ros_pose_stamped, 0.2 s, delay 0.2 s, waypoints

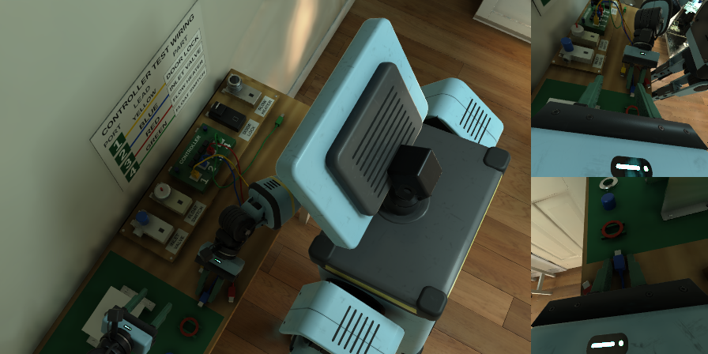R 328 270 19, -2 82 -57, 100 2 -1, 28. L 394 359 156, 1 -85 -53, -100 -1 0, 56. Base. Camera 73 425 1421, 19 -34 -92, -87 -50 1
right_pose: {position: {x: 0.3282, y: 0.2698, z: 0.0192}, orientation: {x: -0.625, y: -0.630, z: -0.319, w: 0.333}}
right_gripper: {position: 0.0276}
left_pose: {position: {x: 0.3939, y: 0.3588, z: 0.1562}, orientation: {x: 0.621, y: -0.616, z: 0.345, w: 0.341}}
left_gripper: {position: 0.0562}
base: {forward: 0.0000, left: 0.0000, turn_left: 0.000}

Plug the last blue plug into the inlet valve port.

right_pose: {position: {x: 0.3282, y: 0.2700, z: 0.0195}, orientation: {x: -0.625, y: -0.630, z: -0.319, w: 0.333}}
right_gripper: {position: 0.0000}
left_pose: {position: {x: 0.3940, y: 0.3586, z: 0.1559}, orientation: {x: 0.621, y: -0.616, z: 0.345, w: 0.341}}
base: {forward: -0.0009, left: 0.0004, turn_left: 0.000}
